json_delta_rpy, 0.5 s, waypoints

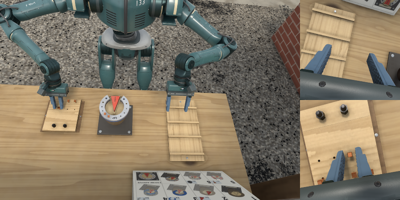R 434 -317 49, 41 -2 -91, -1 -100 2, 22. L 504 236 189, 52 0 -86, 1 -100 1, 70. Base. Camera 896 26 913, -51 11 -85, 3 99 11

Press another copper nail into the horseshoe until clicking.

{"right": {"position": {"x": -0.1, "y": -0.2, "z": 0.6}, "grip": 0.00}, "left": {"position": {"x": 0.0, "y": 0.0, "z": -0.3}}, "base": {"forward": -0.2, "left": 0.0, "turn_left": 0.0}}
